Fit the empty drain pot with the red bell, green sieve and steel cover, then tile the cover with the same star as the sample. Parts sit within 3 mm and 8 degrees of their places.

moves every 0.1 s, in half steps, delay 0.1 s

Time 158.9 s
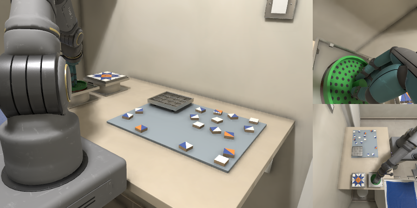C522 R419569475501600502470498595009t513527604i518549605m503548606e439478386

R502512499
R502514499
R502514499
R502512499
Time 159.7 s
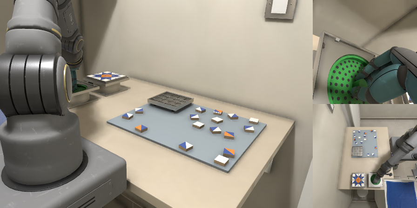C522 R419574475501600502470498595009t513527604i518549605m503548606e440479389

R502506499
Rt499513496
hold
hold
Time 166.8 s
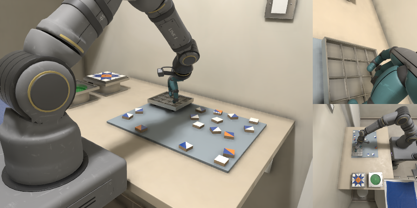C522 R512578461500600500486500599036t513506595i513573595m505537562e479486385

R502514499
hold
hold
hold
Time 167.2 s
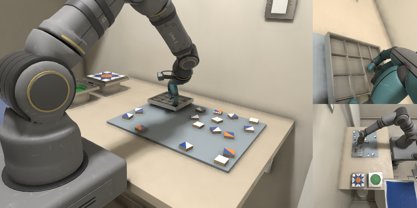C522 R513580461500600500486500599036t513506594i513573595m505537562e480488385

Rt500499500
hold
R500504500t500501498i500497497
Rt501508497i501491497
Rt500509498i500496499
Ri501494499m500500499
Rt500512499i501489497m500500497
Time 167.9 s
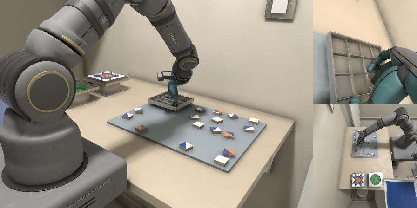C522 R513581461500600500486500599030t513510592i513569593m505537562e480488385

R500502500t501516497i502483494
R500504500m500500497
Rm500500497
hold
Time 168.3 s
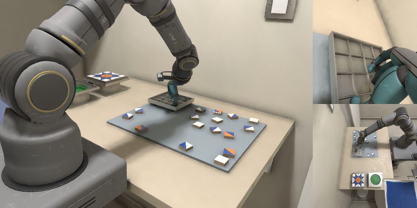C522 R512581461500600500486500599030t513510592i513569593m505537559e480488385

Rm500500497
R502504499
hold
Rm500500498
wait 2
R502488499m500501498
R497476499
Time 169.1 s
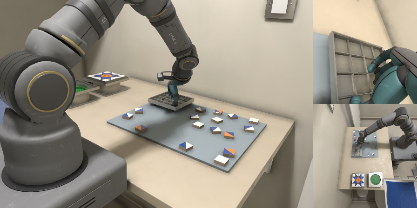C522 R513581461500600500486500599030t513510592i513569593m505537554e480488385

R477458501
R450448504
R418448506
R397456509
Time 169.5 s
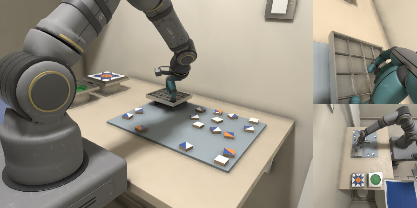C522 R509576461500600500486500599030t513510593i513568593m505538553e477485384

R385466510
R378472510
R376478509
R376480509
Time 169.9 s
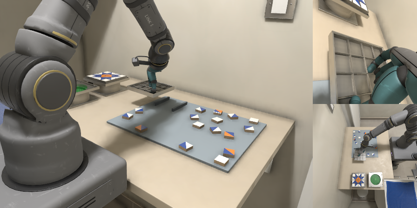C522 R491570463500600500486500599030t513510593i513568593m505538553e467478381

R374484510
R374486510499500503500
R374490510
R376490509
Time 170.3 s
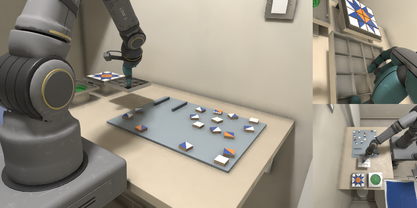C522 R469567465500600500486500599030t513510593i513568593m505538553e458474379

R376494509
R374494510
R374498510
R377500511
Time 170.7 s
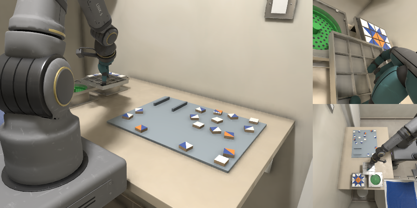C522 R448566467500600499486500599030t513510593i513568593m505538553e449473379

R383502510
R395506508
R417510504503500501500
R442514503
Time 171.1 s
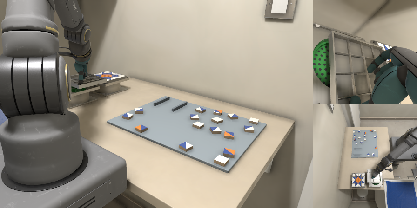C522 R428567469500600499486501599030t513510593i513568593m505538553e439474380

R468508502
hold
hold
hold
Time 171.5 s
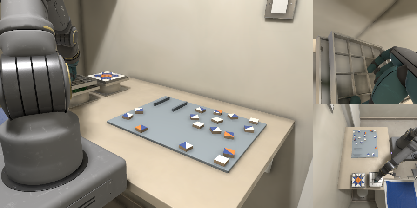C522 R420569470499600500486500599030t513510593i513568593m505538553e434476381

R502500499
R501504497500498500500
R501508497
R501510497
R502510499
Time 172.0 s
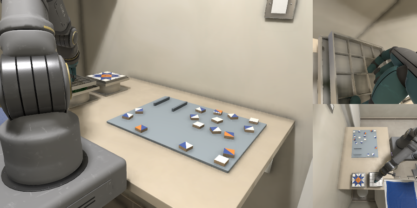C522 R420570470499600500485500599030t513510593i513568593m505538553e434476382

R502512499
R502512499
R504510498500500500500
R502510499
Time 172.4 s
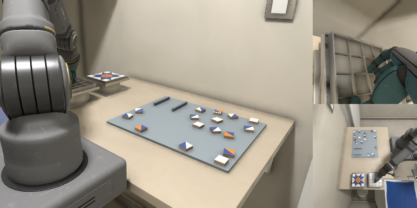C522 R420572469500600500485500599030t513510593i513568593m505538553e434477383

hold
hold
hold
R502498499
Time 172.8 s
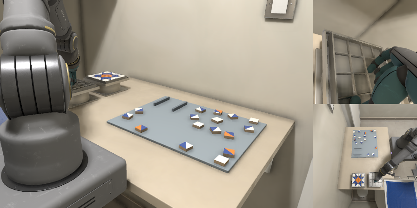C522 R420573470500600500485500599031t513510592i513568593m505538553e434477384

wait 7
R502498499500500500500t500511498i502488497
Rt500503500i501496500
R502496499t501499501i500501501
R502488499t502498501i500501502
R507478497t500502499i500499499m500499509
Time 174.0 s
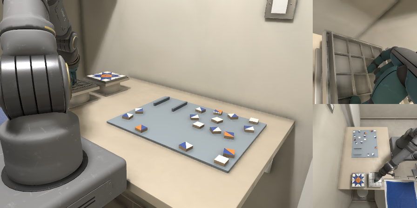C522 R420573470500600500485500599031t513510593i513568593m505538553e434477383

R531470491500502500500t500509497i501491497m500499507
R560468483500504500500t500516496i502485495m500500504
R593472474500506500500t501516496i503485494m500500498
R614480467500508500500t500498499i500501500m500500503
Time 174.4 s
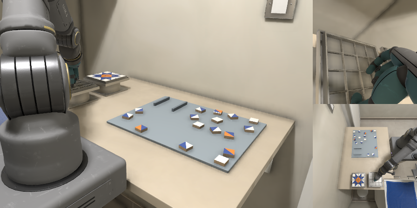C522 R426568468500600500487500599016t514519590i514559590m505537559e439474379

R628486463500508500500t500494501i499507502
R633492461500508500500
R635496460500508500500
R634498459500508500500
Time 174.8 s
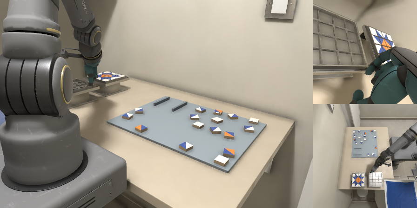C522 R443566462500600500491500600020t514517591i514562591m505537562e447471375

R636498458500508500500
R636500458500508500500
R636502458500510500500
R634502459500510500500
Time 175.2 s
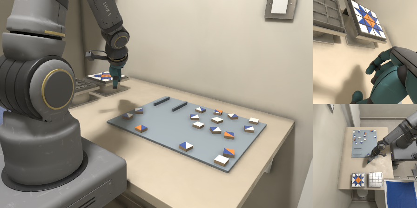C522 R466566455500600500495500600021t514516591i514563591m505537562e456470370

R634504459500510500500
R634504457500508500500
R633506455500508500500e535510505
R633506455499508498500e537512506
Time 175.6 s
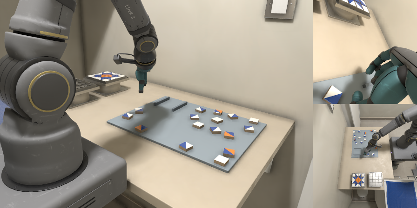C522 R488567448499600500501500600021t514516591i514563591m505537562e462471368

R633508455499510498500e542516508
R633508455499510498500e549520508
R633510455500508500500
R630510454500508500500
